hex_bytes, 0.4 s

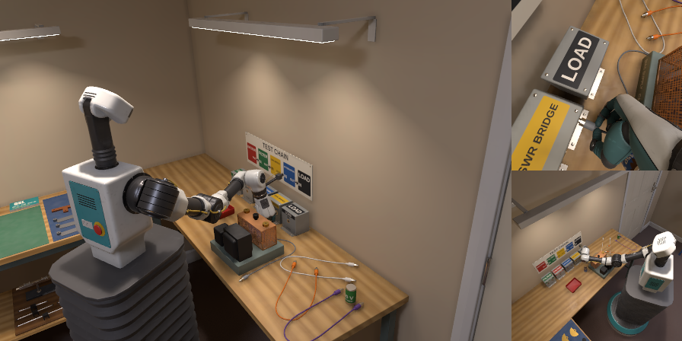R 2 952 1591, -2 80 60, 35 57 -74, 0, tips 16 38 106, 19 55 109, 7 45 62, -10 42 56, -22 42 51. Base. Camera 997, -3 41 91, 100 6 0

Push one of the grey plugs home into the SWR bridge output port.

81480180080E802802FFF800800800800800800800800800800800800800800800800800800
